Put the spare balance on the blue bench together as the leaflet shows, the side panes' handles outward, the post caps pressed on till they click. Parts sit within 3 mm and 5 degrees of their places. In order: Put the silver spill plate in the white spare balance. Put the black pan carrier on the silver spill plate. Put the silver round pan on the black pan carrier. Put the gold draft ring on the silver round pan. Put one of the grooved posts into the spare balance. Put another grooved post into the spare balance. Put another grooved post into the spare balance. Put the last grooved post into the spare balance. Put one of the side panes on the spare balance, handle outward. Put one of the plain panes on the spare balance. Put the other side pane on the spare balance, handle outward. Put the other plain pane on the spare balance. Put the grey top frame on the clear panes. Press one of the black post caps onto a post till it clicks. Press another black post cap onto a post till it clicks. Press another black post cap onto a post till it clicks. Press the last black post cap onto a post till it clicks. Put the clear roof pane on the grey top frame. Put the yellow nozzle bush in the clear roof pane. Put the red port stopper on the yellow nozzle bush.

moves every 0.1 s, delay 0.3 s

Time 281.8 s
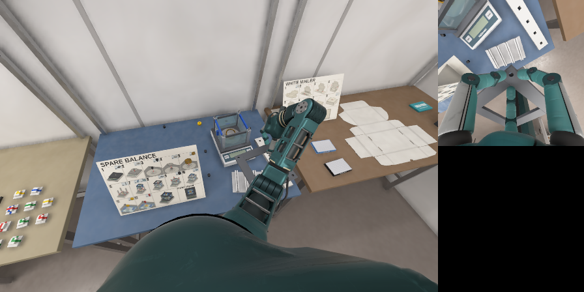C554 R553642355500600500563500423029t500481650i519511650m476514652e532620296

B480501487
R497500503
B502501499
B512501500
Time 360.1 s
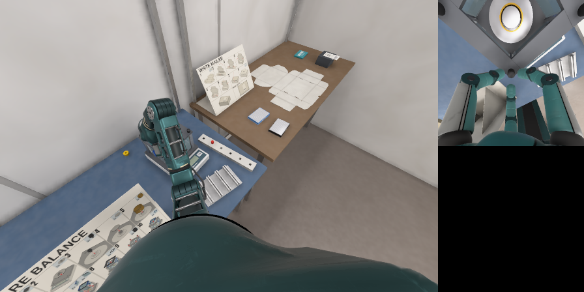C554 R442642350500600501593500464028t500478652i520511652m481511652e476627296

R507496505500505500500t500498500i502501500m498501500
R515493510500510500500
R520493515500514500500
R522494517500516500500
R523495518500517500500
R521496517500516500500
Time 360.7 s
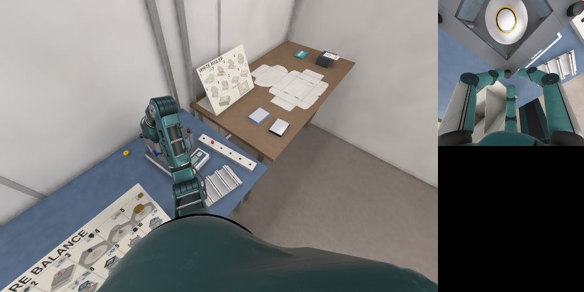C554 R445640352501600501590500457031t500477652i521512652m480512652e477626298

R517497515500513500500
R513498511500509500500
R507499506500505500500
hold
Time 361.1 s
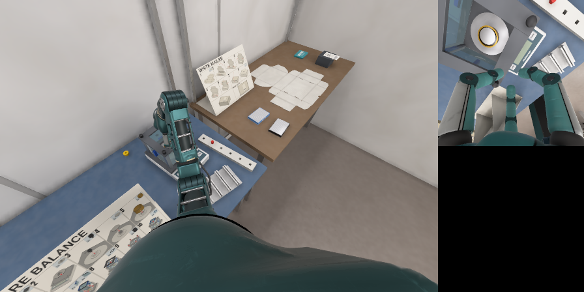C554 R454638359500600500578500437032t500476652i521512652m479512652e481625301

R500500500
hold
B501500500
B508500504
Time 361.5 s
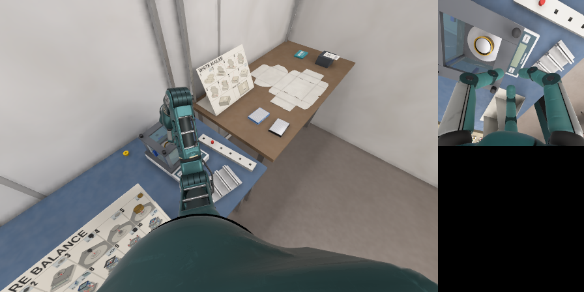C554 R458638362500600500572500430032t500476652i521512652m479512652e482624302

B521500512
B536501520
B549501526
B557501529
R497502504 B560502531
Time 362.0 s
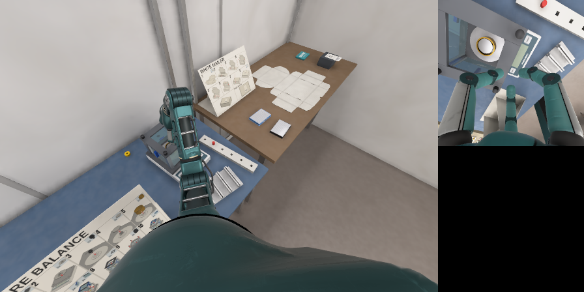C554 R457637363500600500572500431032t500476652i521512652m479512652e481624304

R499500500 B557502532
B551501527
B541501521
B528501515
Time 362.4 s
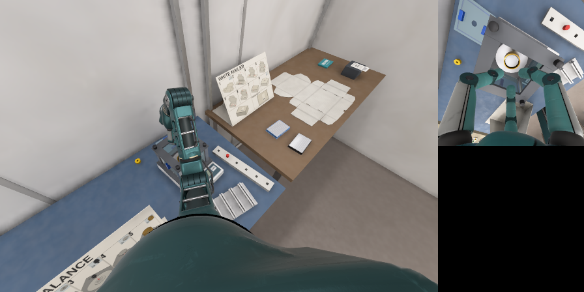C554 R458638362500600500572500431032t500476652i521512652m479512652e482624301

B513500507
R502498497
hold
hold
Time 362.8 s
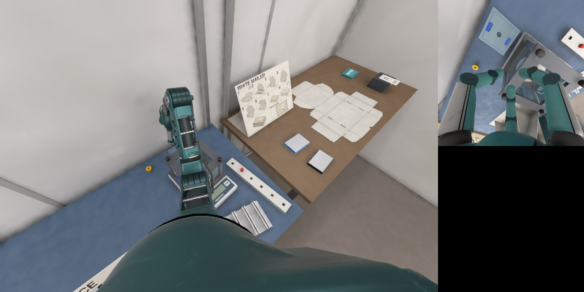C554 R458638362500600499572499431032t500476652i521512652m479512652e483624301

hold
hold
hold
hold
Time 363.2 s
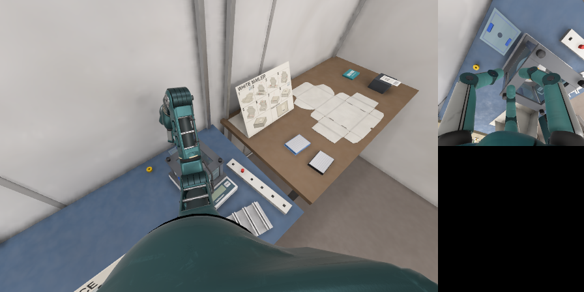C554 R458637363500600500572500431032t500476652i521512652m479512652e482624303

hold
hold
hold
R495512507498501498500
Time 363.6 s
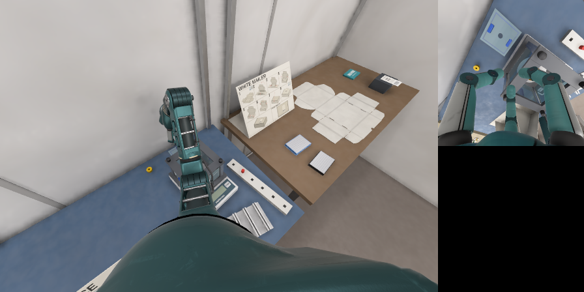C554 R458638362500600500572500431032t500476652i521512652m479512652e482624301

R492524513497502496500
R494533517496503495500
R500535517495503494500
R505531513495503495500
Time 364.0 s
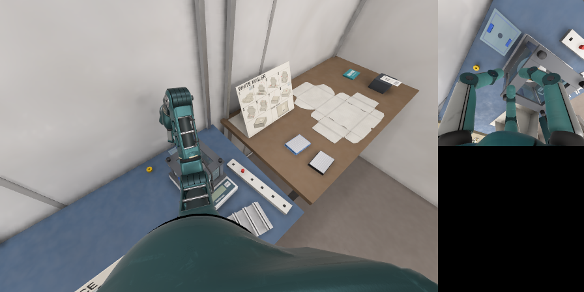C554 R457640363501600499572498430032t500476652i521512652m479512652e482623302

R507523508497502497500
R506512503
hold
R500500500
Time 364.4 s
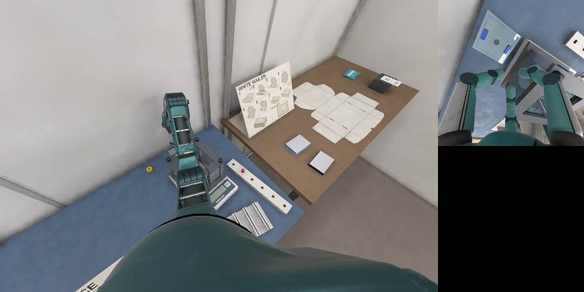C554 R457653369509599491568487428032t500476652i521512652m479512652e480621304

hold
R500500500
hold
hold
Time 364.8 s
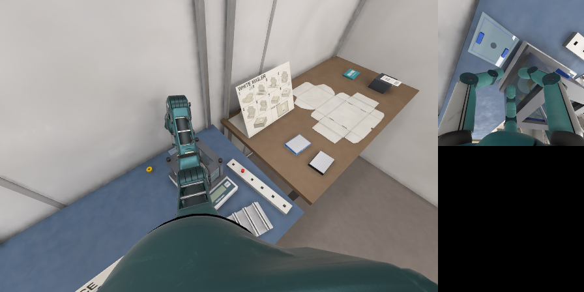C554 R458656370510599490567486427032t500476652i521512652m479512652e480621304

R493516502501502501500
R487533504502504502500
R493545502501502501500
R504548500499499499500
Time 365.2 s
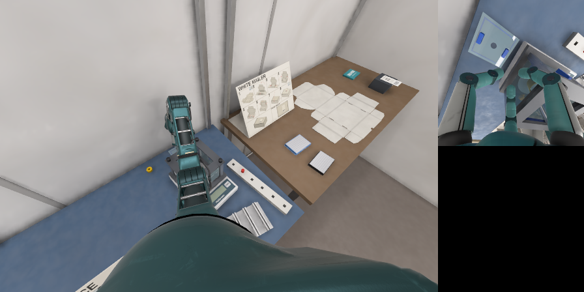C554 R458656370510599490567486427032t500476652i521512652m479512652e480621304

R509544498499497499500
R508533499499498500500
R504519499500499500500
hold
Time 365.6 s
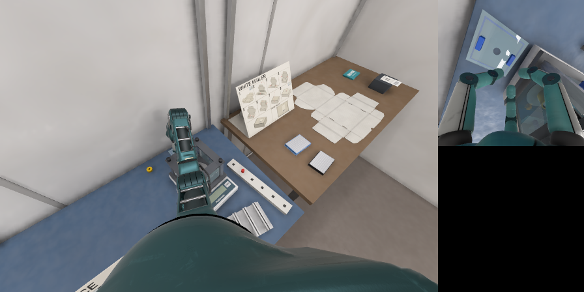C554 R456671371508599491565488425032t500476652i521512652m479512652e480624301

hold
hold
hold
R501500500
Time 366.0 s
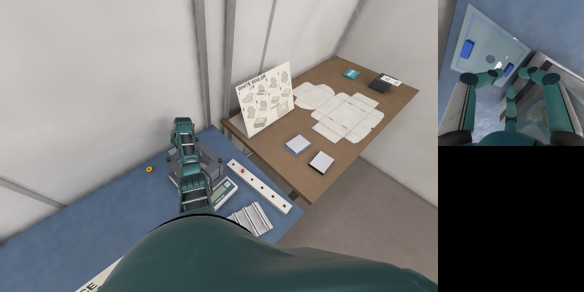C554 R458683371509599489567486427032t500476652i521512652m479512652e481625300

hold
hold
R500507500
R500514500
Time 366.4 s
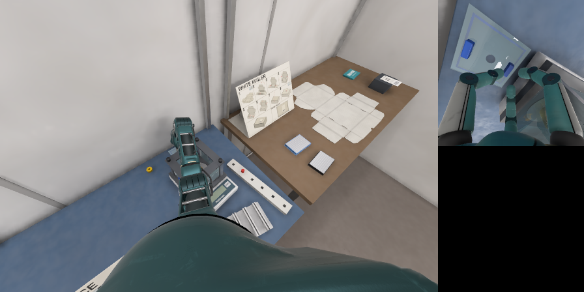C554 R458683371509599490567486427032t500476652i521512652m479512652e481625300

R501515500
R501512500
R500507500
hold
